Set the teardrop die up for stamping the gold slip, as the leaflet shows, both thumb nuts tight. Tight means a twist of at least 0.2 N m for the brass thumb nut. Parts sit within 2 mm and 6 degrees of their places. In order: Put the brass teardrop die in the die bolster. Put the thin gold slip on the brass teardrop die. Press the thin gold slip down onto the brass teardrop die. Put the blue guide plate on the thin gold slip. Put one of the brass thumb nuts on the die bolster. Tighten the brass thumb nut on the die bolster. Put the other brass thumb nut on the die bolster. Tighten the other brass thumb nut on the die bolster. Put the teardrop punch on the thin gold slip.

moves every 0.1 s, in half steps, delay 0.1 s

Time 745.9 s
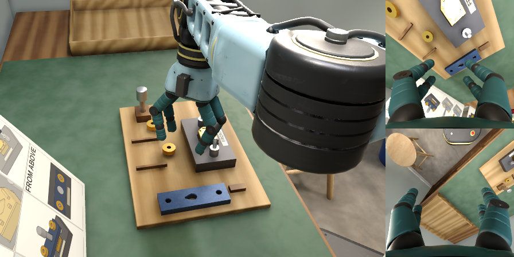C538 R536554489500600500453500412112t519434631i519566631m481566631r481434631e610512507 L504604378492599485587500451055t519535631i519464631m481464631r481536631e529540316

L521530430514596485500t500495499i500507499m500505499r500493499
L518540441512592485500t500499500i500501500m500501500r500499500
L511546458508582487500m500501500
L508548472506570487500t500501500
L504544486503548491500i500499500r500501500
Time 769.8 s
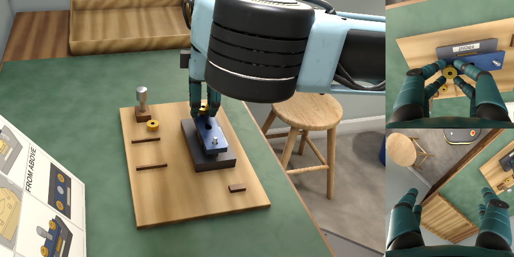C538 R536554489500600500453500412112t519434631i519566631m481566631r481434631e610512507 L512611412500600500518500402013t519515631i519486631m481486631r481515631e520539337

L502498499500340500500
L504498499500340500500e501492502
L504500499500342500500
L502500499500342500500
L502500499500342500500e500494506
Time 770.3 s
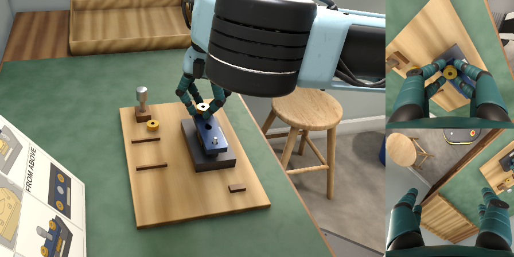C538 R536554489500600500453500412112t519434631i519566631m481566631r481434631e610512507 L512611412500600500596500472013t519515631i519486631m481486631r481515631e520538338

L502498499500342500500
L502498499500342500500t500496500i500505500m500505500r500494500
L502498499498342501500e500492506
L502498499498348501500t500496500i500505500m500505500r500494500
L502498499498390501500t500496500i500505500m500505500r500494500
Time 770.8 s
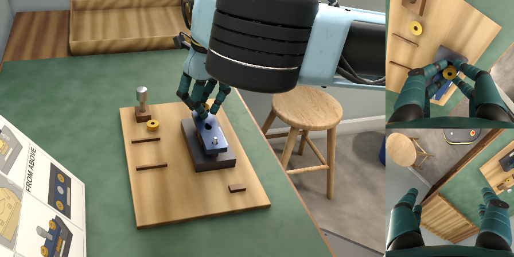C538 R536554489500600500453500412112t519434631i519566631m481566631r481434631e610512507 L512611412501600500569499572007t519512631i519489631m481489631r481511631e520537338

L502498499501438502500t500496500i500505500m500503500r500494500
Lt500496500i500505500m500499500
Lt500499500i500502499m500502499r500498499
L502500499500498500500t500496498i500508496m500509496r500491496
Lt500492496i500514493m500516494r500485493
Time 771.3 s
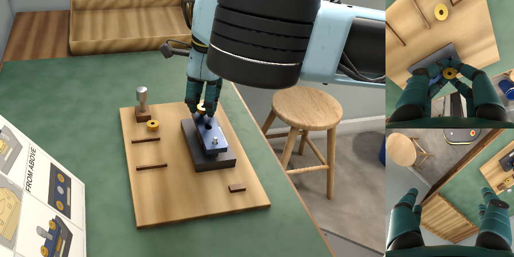C538 R536554489500600500453500412112t519434631i519566631m481566631r481434631e610512507 L512611412500600500527500596000t519508631i519493632m481491631r481506632e520536338

Lt500489495i500517491m500518492r500482491
L500498500500526500500t500492496i500514493m500515493r500485492
L500498500500574500500t500494498i500512495m500512495r500488494e499500504
L502498499500618500500
L502500499500646500500t500494497i500513494m500512494r500486493
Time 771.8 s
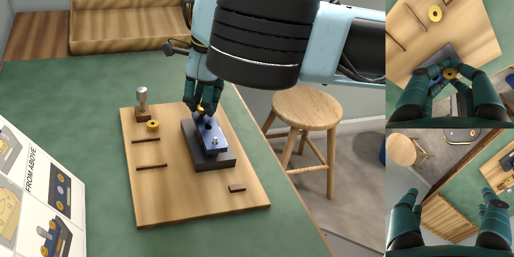C538 R536554489500600500453500412112t519434631i519566631m481566631r481434631e610512507 L512611412500600500546500589000t519506630i519494631m481494631r481506632e520536338

L502500499500654500500t500492496i500515493m500514493r500484492e498506501
L502500499502658499500t500491496i500516492m500515492r500483491
L502500499502658499500i500517491m500516492r500482491
L502500499502658499500e499506498
L502498499500658500500
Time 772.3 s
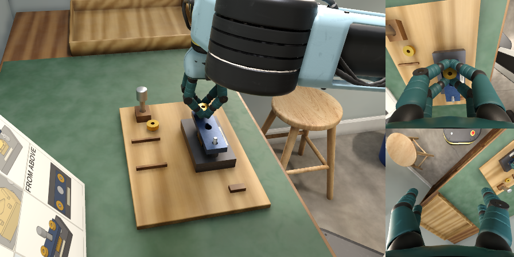C538 R536554489500600500453500412112t519434631i519566631m481566631r481434631e610512507 L512611412500600500600500502000t519505630i519494631m481494631r481505632e520538338

L502500499500658500500
L502500499500660500500e499506503
L502500499500660500500
L502498499500660500500
L502500499500658500500e499504503
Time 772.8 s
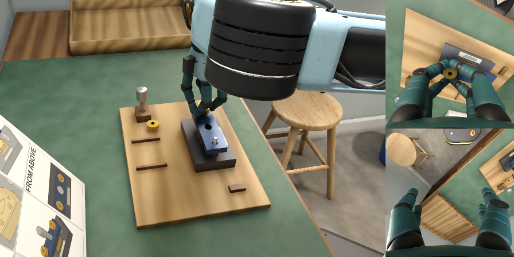C538 R536554489500600500453500412112t519434631i519566631m481566631r481434631e610512507 L512611412500600500547500412000t519505630i519494631m481495631r481505632e520539337

L502500499500658500500
L502500499500658500500
L502500499500658500500e499506503
L502500499500658500500
L501498497500658500500e499500504
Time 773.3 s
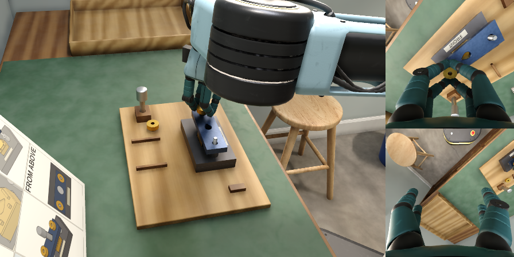C538 R536554489500600500453500412112t519434631i519566631m481566631r481434631e610512507 L512611412500600500443500418000t519505630i519494631m481497630r481503631e520540337

L501500497500660500500
L499500498500660500500
L500500500500658500500t499491496e499504503
L500500500500658500500
L500500500500658500500
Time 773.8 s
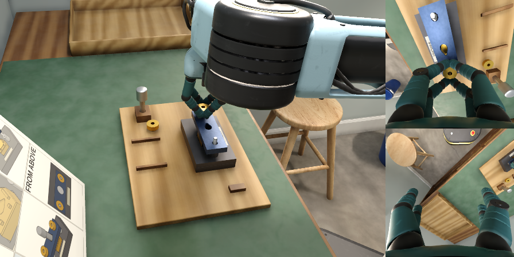C538 R536554489500600500453500412112t519434631i519566631m481566631r481434631e610513507 L512611412500600500401500513000t519505630i519494631m481497630r481503631e520541337

L500500500500658500500t500493496i500515492m500512493r500487492e499502498
L500500500502658499500t500499498i500506496m500503497r500497496
L500498500502606499500t500507500i500495499m500493500r500508499
L500498500500514500500t499509501i500492500m500489501r500512501
L500498500500424500500i500492500m500488502r500512501e500498500
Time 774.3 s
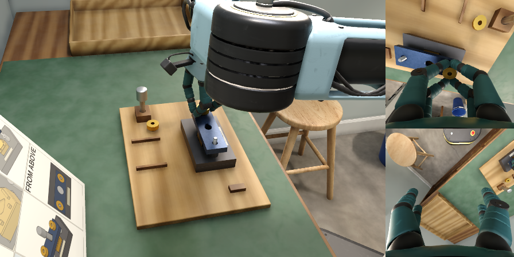C538 R536554489500600500453500412112t519434631i519566631m481566631r481434631e609512507 L512611412501600500456501590002t519509630i519491631m481494629r481506629e520542337

L502498499500368500500i500493500m500489502r500510501
L504498499501348502500i500497500r500503500e501492502
L504498499500342500500m500499500
L502500499498342501500i500501500m500502500r500498500
L502500499498342501500e499494504
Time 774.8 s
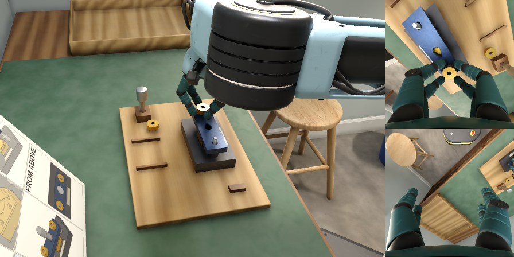C538 R536554489500600500453500412112t519434631i519566631m481566631r481434631e610512507 L512611412500600500403500522014t518514631i519484631m481483631r481516631e520541337

L502500499498342501500
L502498499500342500500
L502498499500342500500e500496500
L502498499500342500500
L502498499500342500500e500490506
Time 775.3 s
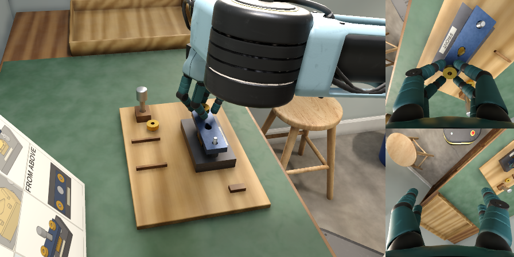C538 R536554489500600500453500412112t519434631i519566631m481566631r481434631e610512507 L512611412500600500436500423013t518514631i519485631m481485631r481514631e520541337

L502500499500342500500
L502500499500340500500
L502500499500340500500e500494506
L502498499500342500500
L502498499500342500500
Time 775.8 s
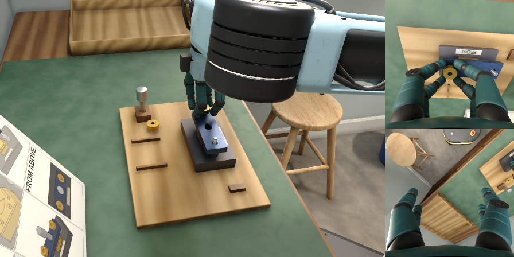C538 R536554489500600500453500412112t519434631i519566631m481566631r481434631e610512507 L512611412500600500539500408013t518514631i519485631m481485631r481514631e520539337

L502498499500342500500e500492506
L502500499498342501500
L502498499498342501500
L502498499500342500500
L502498499501342502500e501494502
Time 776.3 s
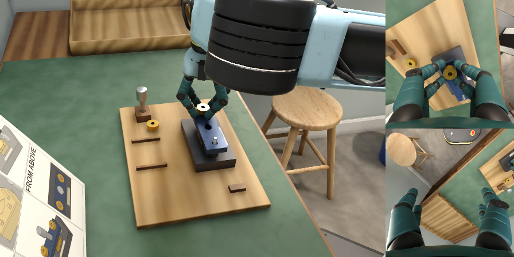C538 R536554489500600500453500412112t519434631i519566631m481566631r481434631e610512507 L512611412501600499600499493013t518514631i519485631m481485631r481514631e520538338

L502498499501342502500
L502498499498342501500t500496500i500504500m500505500r500496500
L502500499500340500500e500494506
L502500499500366500500t500496500i500504500m500505500r500496500
L502500499500414500500t500496500i500504500m500505500r500496500
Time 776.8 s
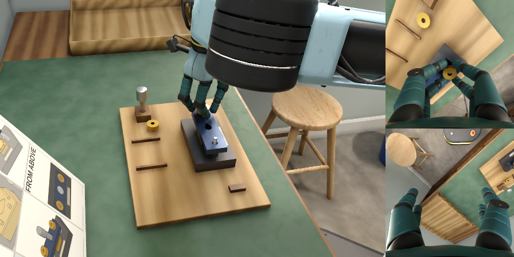C538 R536554489500600500453500412112t519434631i519566631m481566631r481434631e610512507 L512611412501600500552500586007t518511631i519488631m481489631r481511631e520537338

Lt500496500i500504500m500500499r500496500
L502498499t500496500i500504500m500499499r500496500
Lt500496500i500504500r500501500
Lt500499500i500501500m500502500r500499500
L502498499500508500500t500496498i500506497m500508498r500493497
L502498499500548500500t500493496i500511494m500512495r500488494
